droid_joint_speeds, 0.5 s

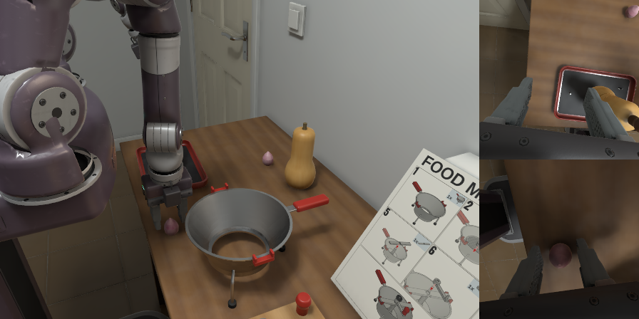R joints -35 19 65 101 146 10 -24, 235 -38 35, -2 10 -99, 100 5 -2, 47. L joints 39 17 5 140 73 14 65, 336 347 231, 34 -3 -94, -9 -100 0, 70. Torso joints 756. Base. Camera 138 -673 574, 33 78 -52, 92 -39 0

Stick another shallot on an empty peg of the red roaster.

[0.00, 0.03, 0.06, -0.08, 0.03, 0.01, -0.02, 0.50, 0.00, 0.00, 0.00, 0.00, 0.00, 0.00, 0.00, 0.25, 0.000, 0.000, 0.000, 0.000]
